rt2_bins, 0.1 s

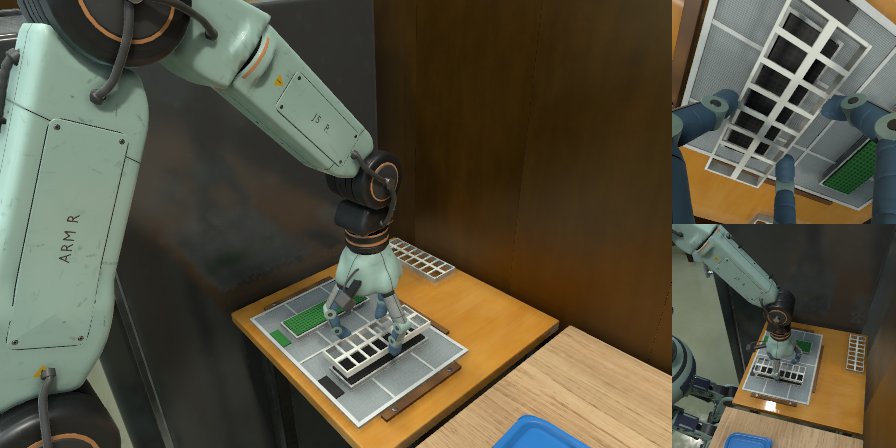R 387 -30 850, 1 -1 -100, 17 99 0, 69, tips 0 -47 147, 34 21 146, -34 21 146. Base. Camera -51 -412 1332, 62 63 -46, 68 -73 -7

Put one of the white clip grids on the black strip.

0 128 128 127 128 128 128 159 128 128 128 128 128 128 128 128 128 128 128 128
